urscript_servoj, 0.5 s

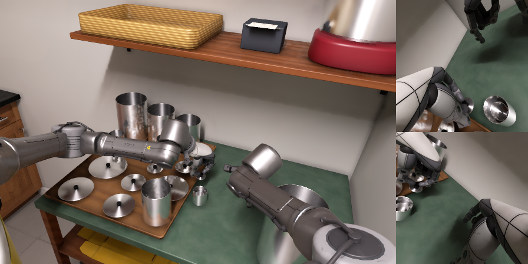R joints 84 34 -90 89 58 -44 54, 738 31 104, 1 0 -100, 82 57 1, 57, tips 10 1 134, 16 101 135, 7 47 80, -11 43 71. L joints 47 48 -51 108 33 -78 50, 698 216 79, 4 13 -99, -98 18 -1, 1, tips 18 -39 123, 19 -63 124, 7 -49 68, -11 -46 61. Torso joints 748. Base. Camera 153 -344 733, 58 62 -52, 75 -66 5
servoj([1.4677, 0.5999, -1.5738, 1.5585, 1.0205, -0.7745, 0.9351]) # right
rq_move(115) # right
set_thumb([0.010, 0.001, 0.134]) # right
set_index([0.016, 0.101, 0.135]) # right
set_middle([0.007, 0.047, 0.080]) # right
set_ring([-0.011, 0.043, 0.071]) # right
servoj([0.8186, 0.8298, -0.8887, 1.8870, 0.5682, -1.3544, 0.8655]) # left
rq_move(254) # left
set_thumb([0.018, -0.039, 0.123]) # left
set_index([0.019, -0.063, 0.124]) # left
set_middle([0.007, -0.049, 0.068]) # left
set_ring([-0.011, -0.046, 0.061]) # left
set_torso([0.748])
set_base([0.000, 0.000, 0.0000])

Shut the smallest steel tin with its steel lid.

servoj([1.4655, 0.5984, -1.5747, 1.5568, 1.0167, -0.7735, 0.9365]) # right
rq_move(113) # right
set_thumb([0.010, 0.000, 0.134]) # right
set_index([0.016, 0.102, 0.135]) # right
set_ring([-0.011, 0.043, 0.072]) # right
servoj([0.8126, 0.7774, -0.9325, 1.9916, 0.5032, -1.4906, 0.9909]) # left
set_thumb([0.019, -0.051, 0.117]) # left
set_index([0.021, -0.051, 0.118]) # left
set_middle([0.007, -0.048, 0.069]) # left
set_torso([0.750])
set_base([0.000, 0.000, -0.0004])
